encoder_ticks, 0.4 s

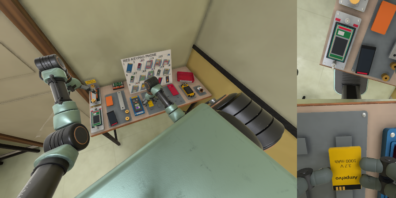R joints 8 12 98 14 -105 -74, 456 -299 47, 0 2 -100, 24 97 2, 31, tips 0 -25 130, 12 23 131, -12 23 131. L joints 52 -18 63 -12 -116 99, 626 89 244, 0 0 -100, 0 -100 0, 126, tips 0 75 145, 12 -74 147, -12 -74 147. Torso joints 823. Base. Head -35 55. Camera 114 -42 735, 46 -32 -82, -57 -82 0
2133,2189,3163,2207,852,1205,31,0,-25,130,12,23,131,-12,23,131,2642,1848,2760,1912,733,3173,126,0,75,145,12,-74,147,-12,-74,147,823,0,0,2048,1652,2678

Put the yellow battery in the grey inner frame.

2217,2018,3067,2029,866,1196,16,0,-20,127,12,19,129,-12,19,129,2641,1847,2762,1911,732,3173,126,0,75,145,12,-74,147,-12,-74,147,823,0,0,2048,1653,2677
